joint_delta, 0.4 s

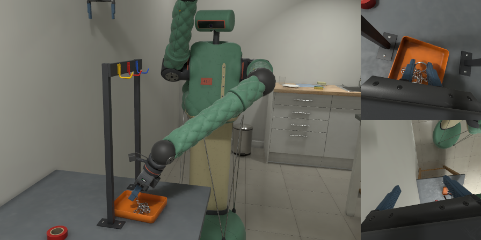R joints 134 -15 65 115 36 97 65, 271 -598 728, 0 0 -100, 0 100 0, 110. L joints 93 -3 -125 60 -37 40 -60, 881 -285 60, -6 -53 -85, -99 11 0, 30. Torso joints 694. Camera 1911 -28 614, -97 -9 -24, -10 99 3

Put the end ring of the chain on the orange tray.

R500499500500500501500500 L478460491452490508510494
